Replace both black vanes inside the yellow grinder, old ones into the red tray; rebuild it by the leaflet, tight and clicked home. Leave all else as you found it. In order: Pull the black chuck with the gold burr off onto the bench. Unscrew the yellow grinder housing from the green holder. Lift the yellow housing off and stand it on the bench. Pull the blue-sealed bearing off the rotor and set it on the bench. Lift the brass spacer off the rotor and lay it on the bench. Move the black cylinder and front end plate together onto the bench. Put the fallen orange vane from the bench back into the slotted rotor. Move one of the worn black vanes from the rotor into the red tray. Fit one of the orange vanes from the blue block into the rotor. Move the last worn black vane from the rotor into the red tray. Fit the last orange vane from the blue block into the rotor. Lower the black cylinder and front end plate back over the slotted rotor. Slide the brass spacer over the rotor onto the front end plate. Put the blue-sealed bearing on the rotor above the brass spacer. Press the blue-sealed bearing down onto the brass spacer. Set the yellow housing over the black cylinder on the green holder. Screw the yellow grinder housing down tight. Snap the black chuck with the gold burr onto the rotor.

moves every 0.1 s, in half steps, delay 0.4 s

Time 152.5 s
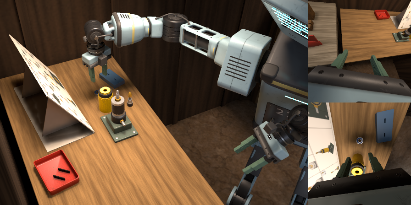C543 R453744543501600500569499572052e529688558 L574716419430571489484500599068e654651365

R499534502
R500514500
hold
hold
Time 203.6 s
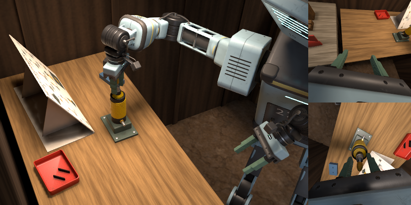C543 R477721500500600500464499407041e527687556 L574716419430571489484500599068e654651365

R504422500e482478486
R522438500e497470501 Le499498502
R545464500e515474517
R573478500e530482529
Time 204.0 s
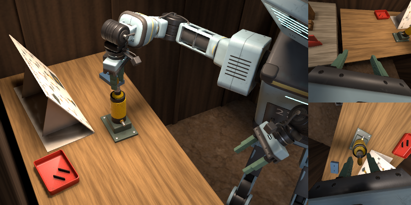C543 R477714500500600500464500407041e526686555 L574716419430571489484500599068e654651365

R590478500e539484537
R579486501e532490527
R558492499e521494517
R529498498e509496505
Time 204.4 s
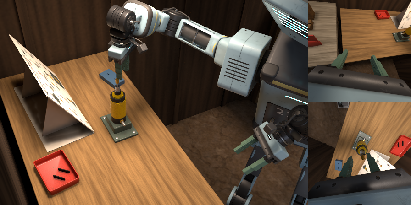C543 R484702500500600500464500407041e525682555 L574716419430571489484500599068e654651365

R509500499
hold
R500500500500500500500
hold
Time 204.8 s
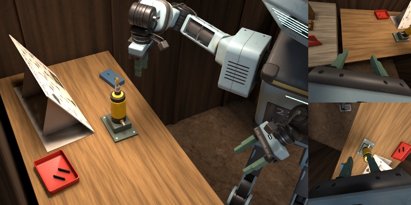C543 R499699500500600500464500407041e532679561 L574716419430571489484500599068e654651365

R500500500
hold
hold
hold
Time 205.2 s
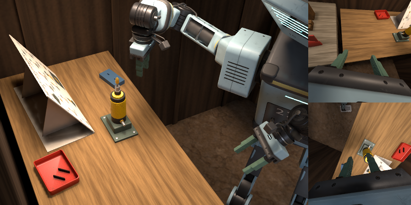C543 R499699500500600500464500407041e532679561 L574716419430571489484500599068e654651365

hold
hold
hold
hold
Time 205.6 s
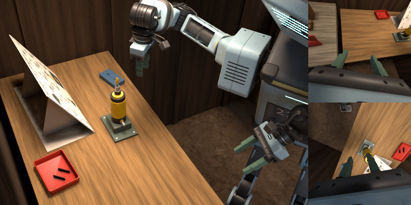C543 R499699500500600500464500407041e532679561 L574716419430571489484500599068e654651365

done
